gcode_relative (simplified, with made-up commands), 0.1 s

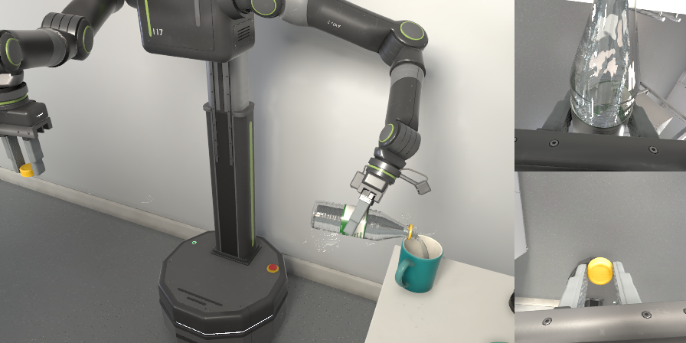R 676 27 288, 0 -1 -100, 19 -98 1, 30. L 376 564 110, 57 -25 -78, 82 8 57, 56. Camera 1107 704 673, -77 -38 -51, -43 90 -1

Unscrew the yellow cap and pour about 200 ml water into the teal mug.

T1 G91 G1 X0.0 Y0.0 Z0.0 A0.0 B0.0 C0.0 S0.2
T2 G91 G1 X-0.2 Y0.3 Z1.0 A0.0 B0.0 C0.0 S50.7
